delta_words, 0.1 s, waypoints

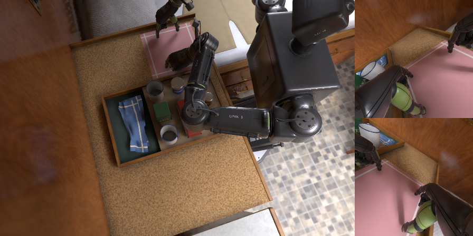R -45 949 741, 9 98 -16, -93 2 -37, 58, tips 15 -3 124, 15 96 125, 6 43 74, -10 41 66, -21 39 60. L 1 954 573, -4 98 18, 98 0 21, 58, tips 15 3 125, 15 -96 126, 6 -44 74, -10 -40 66, -21 -39 60. Base. Camera 969, 0 95 32, 100 0 0

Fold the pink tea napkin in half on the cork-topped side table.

R right 1 down 5 cw 1 close 1t500500500i500500500m500500499r500500500l501500500 L down 5 away 1 tipaway 0 close 1t500499500i500500500m500500500r500500500l500500500 B500500500
